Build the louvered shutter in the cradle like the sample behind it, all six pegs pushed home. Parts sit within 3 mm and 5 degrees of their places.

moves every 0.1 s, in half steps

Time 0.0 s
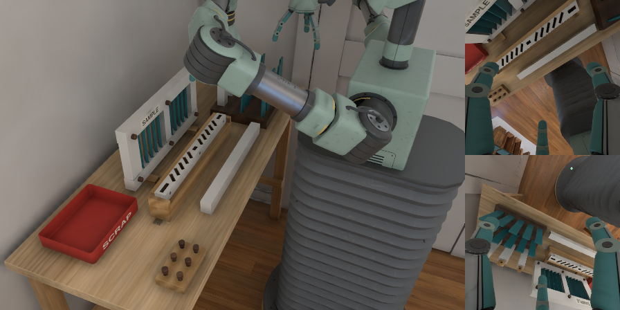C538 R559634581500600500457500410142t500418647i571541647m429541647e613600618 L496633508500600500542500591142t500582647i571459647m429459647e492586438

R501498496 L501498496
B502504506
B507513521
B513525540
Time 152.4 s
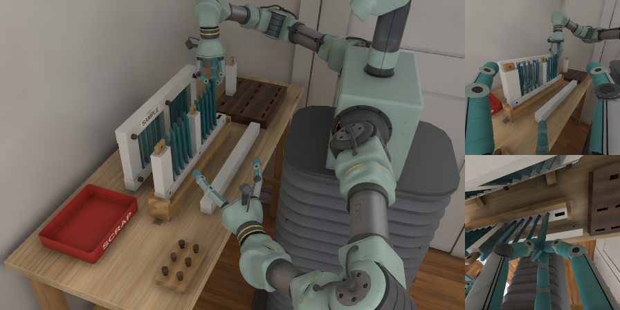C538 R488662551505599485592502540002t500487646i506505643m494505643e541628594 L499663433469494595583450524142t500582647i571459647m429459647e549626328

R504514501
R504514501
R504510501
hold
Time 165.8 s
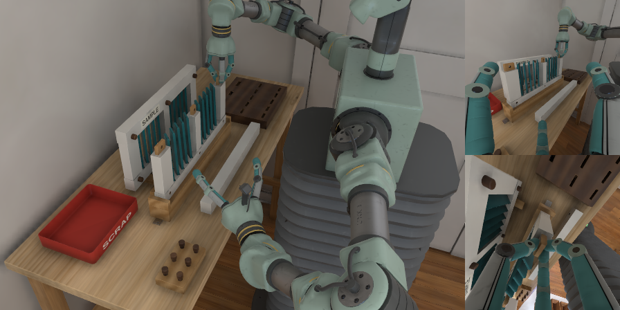C538 R494661559498600499591501459003t500487646i507505644m495506645e549623599 L499663433469494595583450524142t500582647i571459647m429459647e550626328

hold
hold
R502498500
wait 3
Rt500517490i495489495m506492495
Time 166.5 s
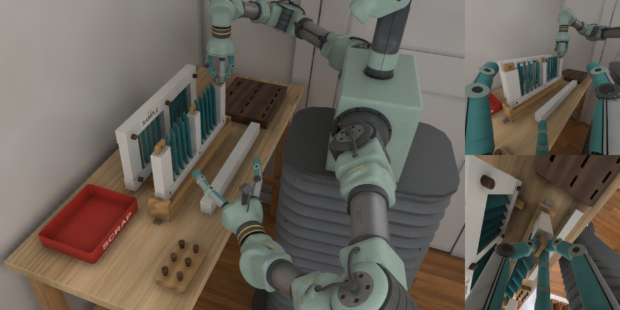C538 R494662559498600499591501459003t500487646i507505644m495506645e549624599 L499663433469494595583450524142t500582647i571459647m429459647e550626328

Rt500503498i499498499m501498499
Rt500499500i501500500m499500500
Rt500498500i502501500m497501500
Rt500497500i503501500m496501500
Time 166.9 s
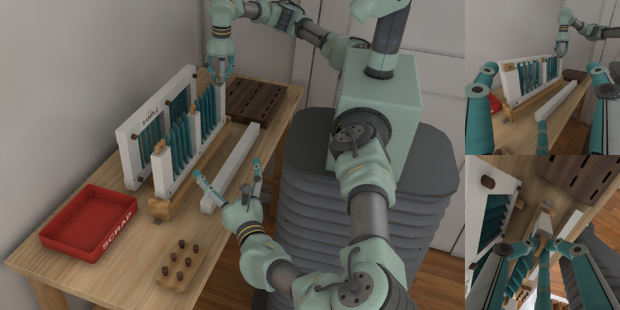C538 R494662559498600499591502459008t500484647i509507645m493507645e549624599 L499663433469494595583450524142t500582647i571459647m429459647e550626328

Rt500495499i506503500m492503500
Rt500493499i509504501m488504501
Rt500496500i507503502m491503502
hold
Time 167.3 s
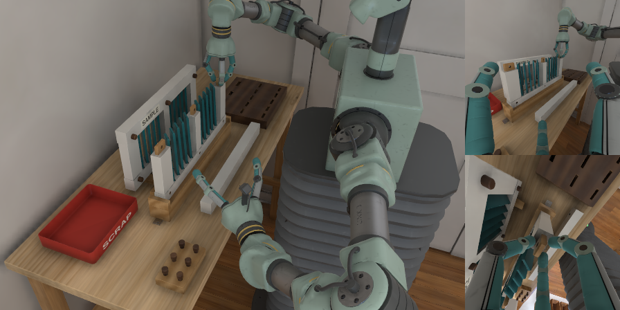C538 R493662559498600499591502459025t500478646i517510646m483511646e549624599 L499663433469494595583450524142t500582647i571459647m429459647e550626328

Ri502501501
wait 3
R504492501
R504482501
R504460501
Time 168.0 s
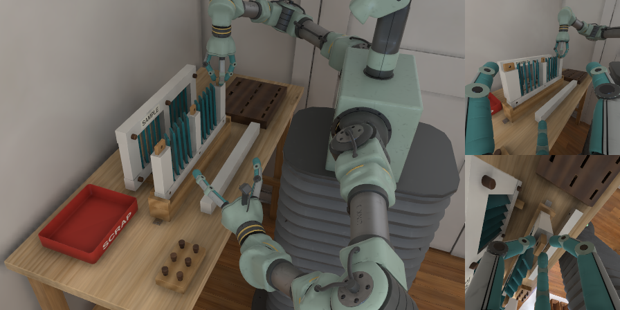C538 R494661559498600499591502459026t500478647i518511647m482511647e549623599 L499663433469494595583450524142t500582647i571459647m429459647e550626328

R512448488t500494500i506503500m494503500
R532452458500498498500
R555466425500496498500t500495500i505503500
R575484398501494496500t500492500i508504500m492504500
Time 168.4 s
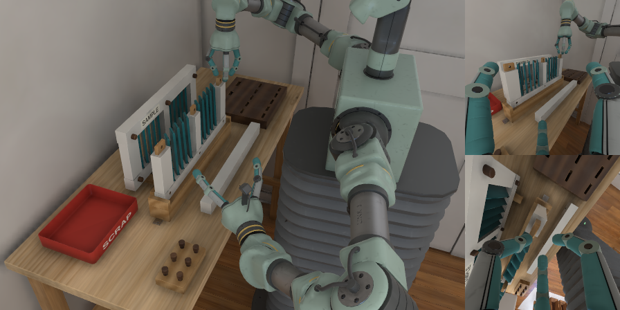C538 R498654553498600499592501460039t500472647i524514647m477514647e548619598 L499662433469494595583450524142t500582647i571459647m429459647e550626328

R583498385t500494500i505503500m495503500
R584518377501494496500t500490500i509506500m490505500
R571540381t500496500i504503500m496502500e439538457
R548570390500496498500t500493500i507504500m493504500
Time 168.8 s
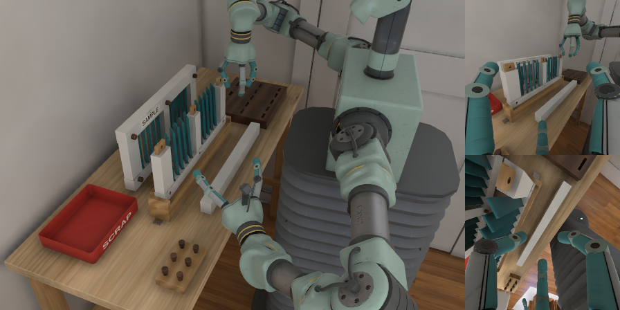C538 R509657535500600500593500462057t500463647i532519647m468518647e542622594 L500662433469494595583450524142t500582647i571459647m429459647e550626328

R524596404500496498500
R503618420
R490628430
R485632437
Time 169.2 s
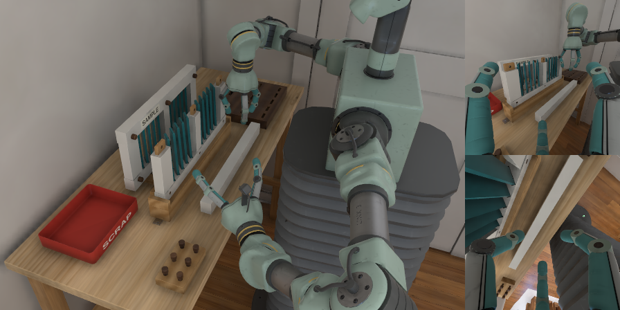C538 R510674522501600500593500464066t500459647i536521647m464521647e533633586 L499663433469494595583450524142t500582647i571459647m429459647e550626328

R484630445
R488626456
R492616469
R496602483
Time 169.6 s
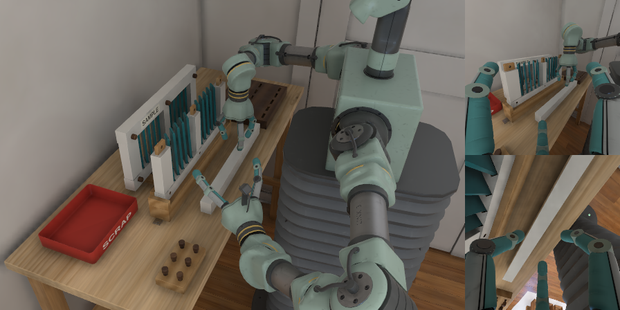C538 R508693515501600500593499464066t500459647i536521647m464521647e530646581 L499663433469494595583450524142t500582647i571459647m429459647e550626328

R499580492
R500550498
R502526500
hold
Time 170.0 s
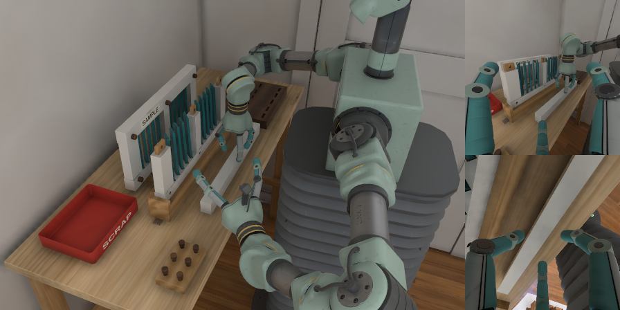C538 R507702515500600500593500464066t500459647i536521647m464521647e531653580 L499662433469494595583450524142t500582647i571459647m429459647e550626328

hold
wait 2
R502512500
R502528500
R502546502500502500500
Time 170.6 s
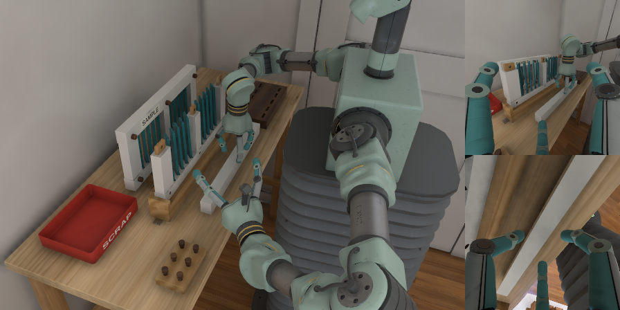C538 R507703515500600500593500464066t500459647i536521647m464521647e532654580 L499663433469494595583450524142t500582647i571459647m429459647e550626328

R502554502e510528499
R502554502e510524501
R502548502t500505500i496498500m504498500
R502532502500500502500
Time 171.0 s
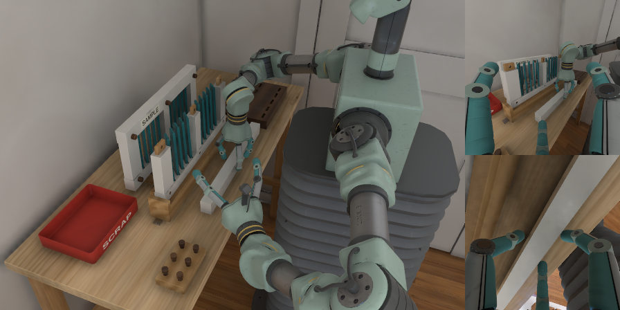C538 R507711515501600500593499463065t500460647i535520647m465520647e533658580 L499663433469494595583450524142t500582647i571459647m429459647e550626328

R502518502t500505500i496497500m504497500
Rt500506500i496497500m504497500
Rt500506500i496497500m504497500
Rt500506500i496498500m505498500
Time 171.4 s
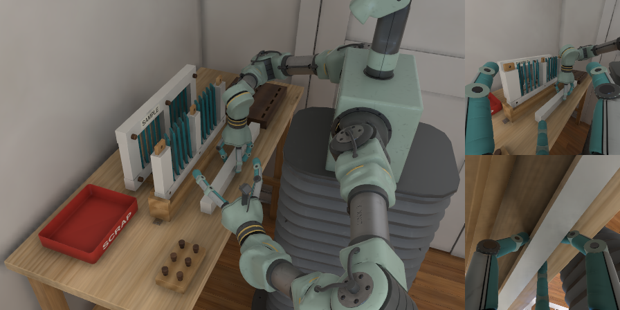C538 R507714515500600500593500463051t500468647i530517647m470517647e534660580 L499662433469494595583450524142t500582647i571459647m429459647e550626328

Rt500506500i496498500m505498500
Rt500500499i495498500m505497500
Rt500500499i501500500m505497500
Ri501500500m505496500
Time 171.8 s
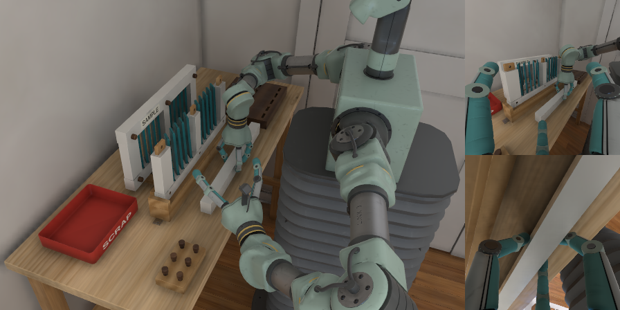C538 R507714515500600500593500463046t500468647i527516647m474516647e534660580 L499663433469494595583450524142t500582647i571459647m429459647e550626328

Rm505496500
Rt500501500m505496499
Rt500505499i494496498m506495497
Rt500514495i484490493m515490492
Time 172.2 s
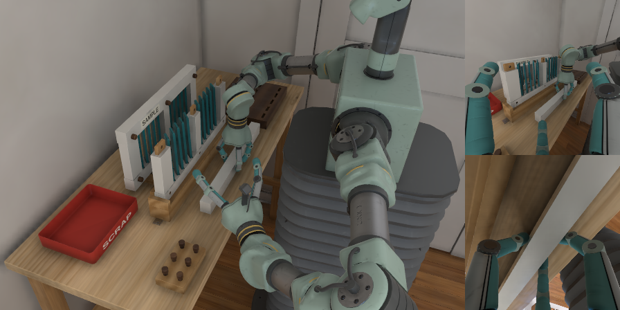C538 R507714515500600500593500463044t500467647i527516647m478514647e534660580 L499663433469494595583450524142t500582647i571459647m429459647e550626328

Rt500522491i475485487m523485486
Rt500524490m522483486
Rt500525489i487486492m514483490
Rt500524491i489487493m513485491
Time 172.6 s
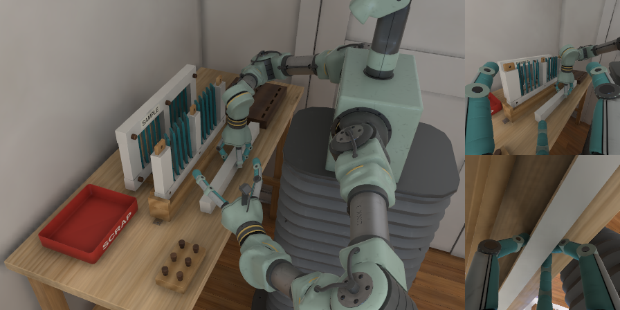C538 R507714515500600500593500463026t500469646i511513641m492513642e534660580 L499663433469494595583450524142t500582647i571459647m429459647e550626328

R502494500
R502478500
R502456500
R500424502
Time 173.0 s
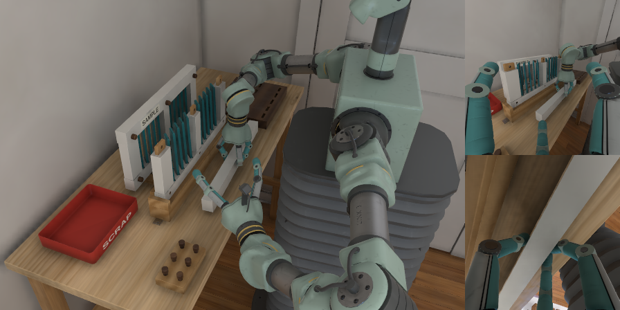C538 R507711515500600500593500463024t500469647i509513641m494513642e533659580 L499663433469494595583450524142t500582647i571459647m429459647e550626328

R500398502
R497372504t500524490i492487493m508484491
R495356503
R495346503
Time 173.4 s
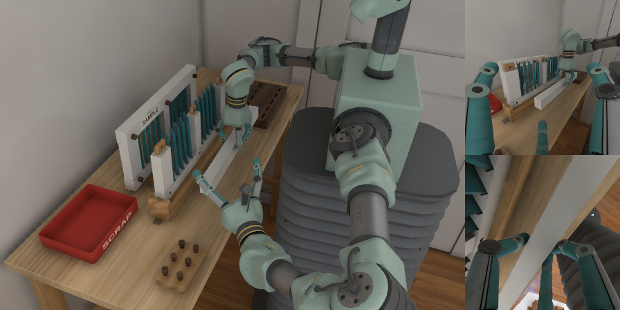C538 R506693515500600500593500463024t500469647i509512641m495513641e530648581 L499663433469494595583450524142t500582647i571459647m429459647e550626328

R495342503
R495340505
R495340505e489392494
R495340505i492486493m507483491
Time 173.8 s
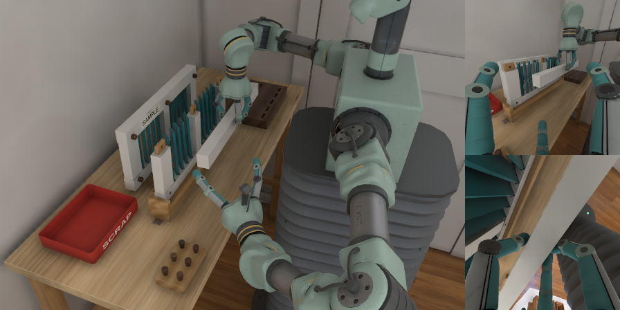C538 R505670516500600500593500463024t500469647i509512641m495513641e527631580 L499663433469494595583450524142t500582647i571459647m429459647e550626328

R493342503500498500500
R489348505500488500500
R483362504500476500500
R477398505500456500500
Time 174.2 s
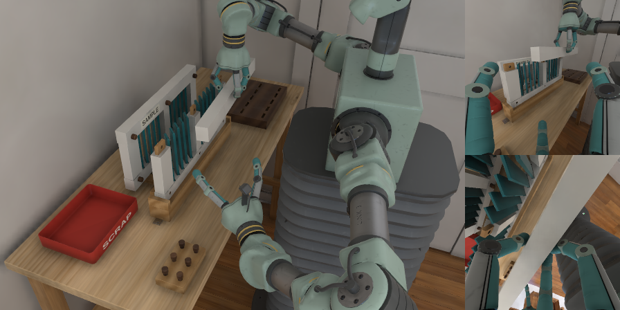C538 R503648516500600500595500469024t500468647i509512641m495512641e527614578 L499663433469494595583450524142t500582647i571459647m429459647e550626328

R471438504500438500500i493486493m506482492
R465470505500426500500
R463486505500420500500
R461492505500418502500
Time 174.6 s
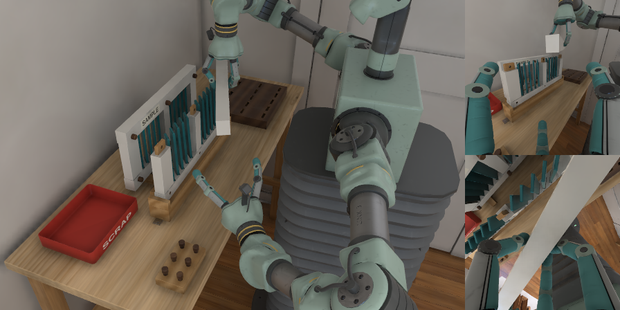C538 R497643517501600500600499505024t500468647i509512641m494512641e528605576 L499663433469494595583450524142t500582647i571459647m429459647e550626328

R461494505500418502500e496484487
R463494503500418502500e496486487
R463496503500418502500
R463494503500418502500
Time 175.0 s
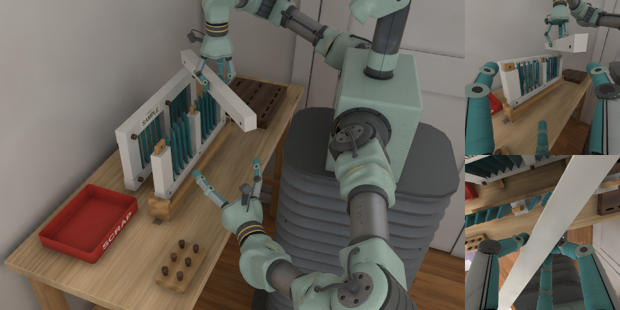C538 R491643517500600500589500546024t500468647i509512641m494512641e528602575 L499663433469494595583450524142t500582647i571459647m429459647e550626328

R461494505500418502500
R463494505500416502500i494485493m505481492
R463496505500416502500
R465494503500416502500
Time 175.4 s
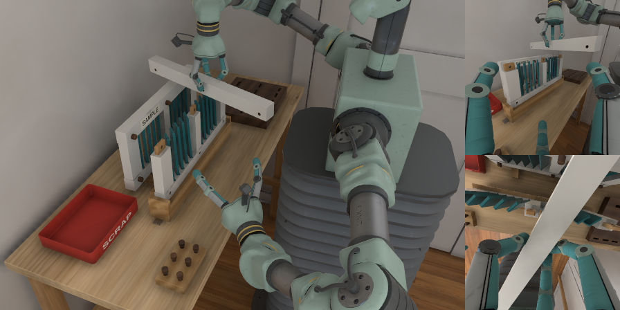C538 R486643517500600500566500575024t500468647i509512641m494512641e528599572 L499663433469494595583450524142t500582647i571459647m429459647e550626328

R465494501500418500500
R470496500500418500500
R476498499498418500500
R480500497498418500500
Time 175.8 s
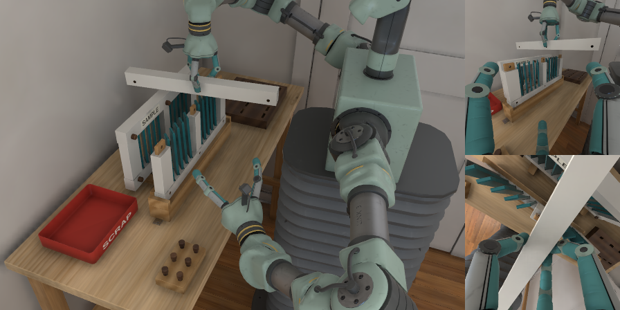C538 R480643517500600500524500597024t500468647i509512641m494512641e527596569 L499663433469494595583450524142t500582647i571459647m429459647e550626328

R484500496496418499500
R484500496498418500500i495485494m504481493
R486500496498416500500
R485500494498416500500
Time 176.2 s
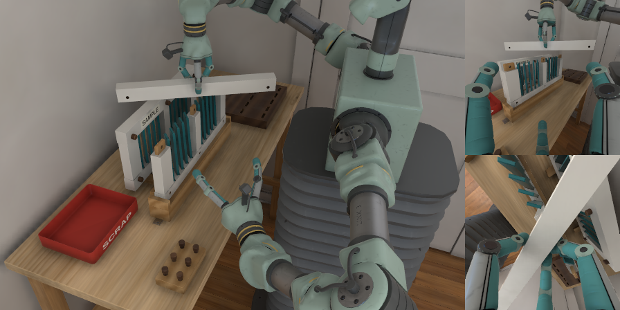C538 R477644516501600499482501598024t500468647i509512641m494512641e526595567 L499663433469494595583450524142t500582647i571459647m429459647e550626328

R485500494496416499500e487500480
R485500494496418497500
R484500496496418497500
R486502496498418500500
